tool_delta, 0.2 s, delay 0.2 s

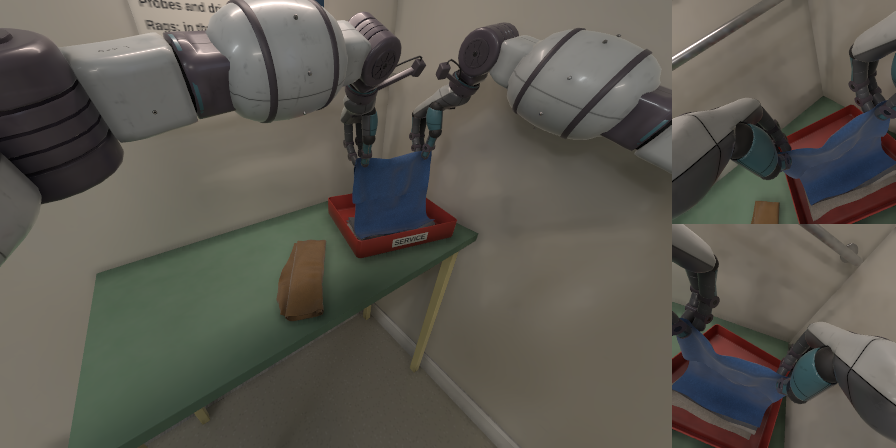R 241 208 688, -1 100 -8, -33 7 94, 1, tips 22 49 152, 29 69 153, 6 72 153. L 69 208 628, 14 99 -2, 33 -7 -94, 1, tips 22 -49 152, 29 -69 153, 6 -72 153. Base. Head -17 33. Camera 436, 0 54 84, 100 0 0

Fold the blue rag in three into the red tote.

R499527523499500500499t500502499i500498499m500500500 L497474523501500500499t500499499i500501500m500500500 B500500500
